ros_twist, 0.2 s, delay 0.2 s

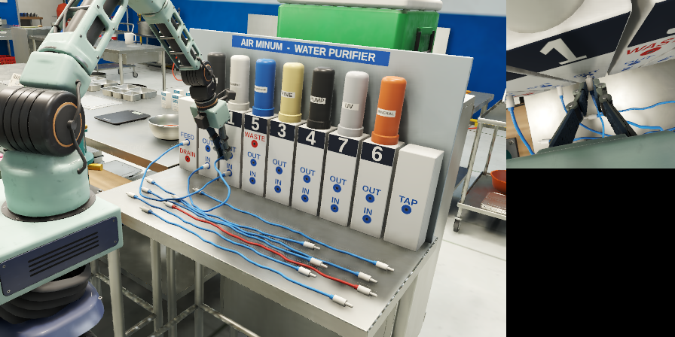R 659 139 122, 42 0 -91, 0 -100 0, 13. Base. Camera -316 -682 563, 76 55 -36, 60 -80 5

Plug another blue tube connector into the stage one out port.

twist: {linear: {x: 0.042, y: -0.006, z: 0.009}, angular: {x: 0.01, y: -0.10, z: -0.03}}
gripper: {position: 0.000}
cmd_vel: {linear: {x: -0.002, y: 0.000}, angular: {z: 0.00}}
